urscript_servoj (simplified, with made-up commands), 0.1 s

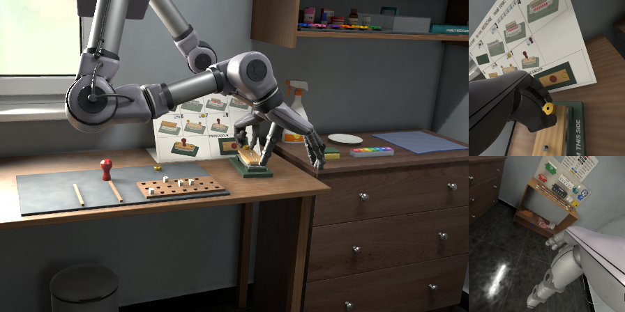R joints -19 28 129 16 -71 18, 385 -348 1072, 0 0 -100, 100 0 0, 96, tips 15 -12 123, 26 105 124, 5 106 125, -16 106 122, -40 102 103. L joints 31 9 30 -22 -84 130, 445 469 875, 0 0 -100, 64 -77 0, 25, tips 15 -27 125, 22 -66 126, 5 -67 125, -11 -40 66, -27 -38 60. Torso joints 668. Base. Camera 81 -1423 1413, 16 94 -29, 99 -15 6
right: servoj([-0.3260, 0.4891, 2.2593, 0.2835, -1.2437, 0.3203])
right: rq_move(0)
right: set_thumb([0.015, -0.012, 0.123])
right: set_index([0.026, 0.105, 0.124])
right: set_middle([0.005, 0.106, 0.125])
right: set_ring([-0.016, 0.106, 0.122])
right: set_little([-0.040, 0.102, 0.103])
left: servoj([0.5382, 0.1615, 0.5275, -0.3893, -1.4644, 2.2776])
left: rq_move(189)
left: set_thumb([0.015, -0.027, 0.125])
left: set_index([0.022, -0.066, 0.126])
left: set_middle([0.005, -0.067, 0.125])
left: set_ring([-0.011, -0.040, 0.066])
left: set_little([-0.027, -0.038, 0.060])
set_torso([0.668])
set_base([0.000, 0.000, 0.0000])

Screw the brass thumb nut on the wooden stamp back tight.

right: servoj([-0.3267, 0.4904, 2.2596, 0.2839, -1.2433, 0.3212])
left: servoj([0.4905, 0.1601, 0.6105, -0.4059, -1.4708, 2.2222])
left: rq_move(239)
left: set_thumb([0.015, -0.031, 0.125])
left: set_index([0.021, -0.059, 0.126])
left: set_middle([0.005, -0.063, 0.125])
